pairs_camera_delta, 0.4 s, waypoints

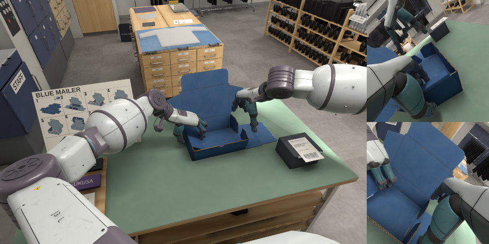R 245 -18 925, 4 75 66, -40 -59 70, 85, tips 21 -13 152, 21 129 153, 8 54 93. L 28 69 957, 12 70 70, -96 27 -10, 61, tips 22 -24 153, 30 -104 154, 6 -106 153. Base. Camera 1535, -3 -77 -64

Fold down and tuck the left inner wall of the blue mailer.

R: position x=+1 y=+8 z=-4 rotation rx=-1.6 ry=+6.0 rz=+5.9 grip=+1 thumb thumb_x=+0 thumb_y=+0 thumb_z=+0 index index_x=+0 index_y=+0 index_z=+0 middle middle_x=+0 middle_y=+0 middle_z=+0 | L: position x=-10 y=+26 z=+20 rotation rx=-2.4 ry=-3.2 rz=+2.9 grip=-14 thumb thumb_x=+0 thumb_y=+0 thumb_z=+0 index index_x=+0 index_y=+10 index_z=+1 middle middle_x=+0 middle_y=+10 middle_z=+2 | base forward=+0 left=+0 turn_left=+0.0
